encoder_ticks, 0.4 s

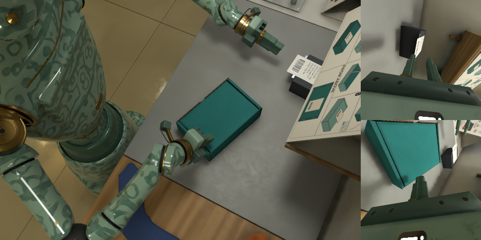R joints 67 43 -72 110 73 -54 116, 537 -66 131, 43 60 -68, 39 55 74, 0. L joints 52 49 -59 78 0 -3 -26, 693 296 109, 90 -36 -24, 22 -10 97, 28. Torso joints 291. Base. Camera 636 -414 1161, -18 35 -92, 97 23 -10
2811,2539,1232,3304,2875,1431,3365,0,2639,2605,1378,2939,2052,2015,1749,28,291,0,0,2048

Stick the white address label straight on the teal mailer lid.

2810,2538,1231,3302,2875,1432,3363,0,2595,2556,1452,2893,2003,2057,1711,25,291,0,0,2048
